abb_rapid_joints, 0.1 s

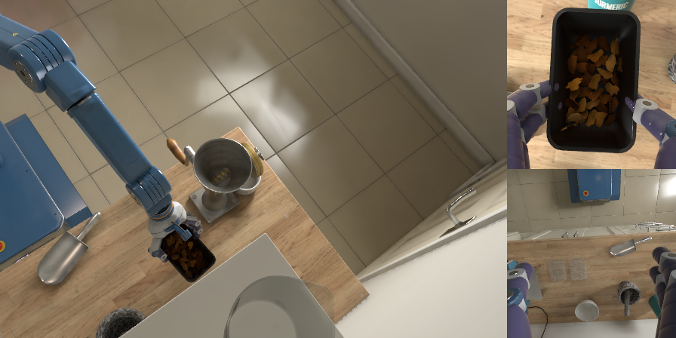R joints 172 -21 65 22 -107 -81, 458 -52 496, -4 0 -100, 1 100 0, 126, tips 0 -75 146, 12 74 147, -12 74 147. L joints 126 13 60 -10 -41 90, 758 358 160, 40 6 -92, 12 -99 -2, 72, tips 0 46 145, 12 -43 146, -12 -41 147. Torso joints 781. Camera 982 189 1370, -21 33 -92, 60 79 15
T_ROB_R: MoveAbsJ [171.8,-20.8,64.8,21.8,-106.6,-80.5], vmax, fine, tool0;
T_ROB_R: g_MoveTo 126.1;
T_ROB_R: Set_thumb [0.0,-74.9,145.6];
T_ROB_R: Set_index [11.5,73.6,146.7];
T_ROB_R: Set_middle [-11.5,73.6,146.7];
T_ROB_L: MoveAbsJ [125.9,13.4,60.0,-9.5,-40.5,89.9], vmax, fine, tool0;
T_ROB_L: g_MoveTo 71.6;
T_ROB_L: Set_thumb [0.0,46.5,145.2];
T_ROB_L: Set_index [11.5,-43.4,146.3];
T_ROB_L: Set_middle [-11.5,-41.1,146.6];
Set_torso [781.4];

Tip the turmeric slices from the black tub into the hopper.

T_ROB_R: MoveAbsJ [171.9,-20.8,64.8,21.8,-106.6,-80.5], vmax, fine, tool0;
T_ROB_L: MoveAbsJ [129.8,13.2,57.8,-9.6,-47.8,86.7], vmax, fine, tool0;
T_ROB_L: g_MoveTo 57.1;
T_ROB_L: Set_thumb [0.0,35.2,144.5];
T_ROB_L: Set_index [11.5,-33.1,145.6];
T_ROB_L: Set_middle [-11.5,-30.9,145.7];
